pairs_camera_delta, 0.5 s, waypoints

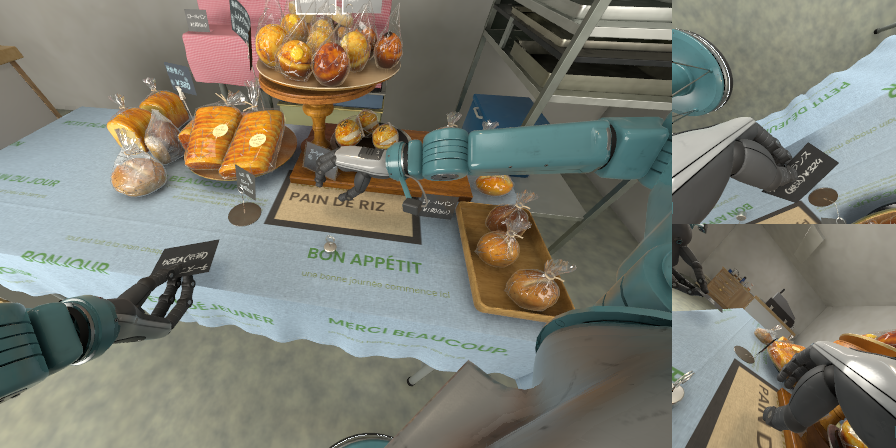R -7 -74 522, -46 42 78, -80 -57 -16, 39, tips 15 20 124, 21 74 125, 4 74 125. L -254 81 402, 5 -56 83, -17 -82 -54, 0, tips 15 -41 124, 21 -52 126, 5 -53 125. Camera 417, 0 -65 -76

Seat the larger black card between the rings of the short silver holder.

R: position x=+0 y=+0 z=+0 thumb thumb_x=+0 thumb_y=+0 thumb_z=+0 index index_x=+0 index_y=+0 index_z=+0 middle middle_x=+0 middle_y=+0 middle_z=+0 | L: position x=+32 y=-45 z=-28 rotation rx=-2.9 ry=+3.0 rz=-34.3 thumb thumb_x=+1 thumb_y=-10 thumb_z=-3 index index_x=-1 index_y=+6 index_z=-2 middle middle_x=+0 middle_y=+3 middle_z=-1
